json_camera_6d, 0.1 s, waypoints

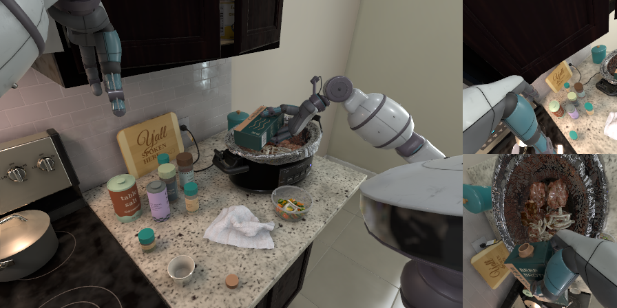R 119 -105 891, -100 8 -3, 5 82 57, 51, tips 21 22 153, 30 93 155, 6 94 155. L -228 -111 483, 0 86 51, 52 44 -73, 119, tips 21 14 152, 30 -130 154, 6 -130 154. Camera 620, 0 -86 -51
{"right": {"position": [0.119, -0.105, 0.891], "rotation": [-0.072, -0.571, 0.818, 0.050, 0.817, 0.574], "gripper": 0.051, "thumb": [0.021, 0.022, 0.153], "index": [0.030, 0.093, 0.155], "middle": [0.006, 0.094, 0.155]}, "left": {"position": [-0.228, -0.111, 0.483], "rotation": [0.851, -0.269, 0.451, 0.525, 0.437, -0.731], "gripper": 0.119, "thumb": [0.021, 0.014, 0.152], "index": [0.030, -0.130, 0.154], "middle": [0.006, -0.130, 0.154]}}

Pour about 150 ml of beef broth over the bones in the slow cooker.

{"right": {"position": [0.119, -0.114, 0.886], "rotation": [-0.076, -0.617, 0.783, 0.093, 0.778, 0.621], "gripper": 0.037, "thumb": [0.024, 0.050, 0.147], "index": [0.030, 0.073, 0.150], "middle": [0.006, 0.082, 0.151]}, "left": {"position": [-0.228, -0.111, 0.483], "rotation": [0.851, -0.269, 0.451, 0.525, 0.437, -0.730], "gripper": 0.119, "thumb": [0.021, 0.014, 0.152], "index": [0.030, -0.130, 0.154], "middle": [0.006, -0.130, 0.154]}}
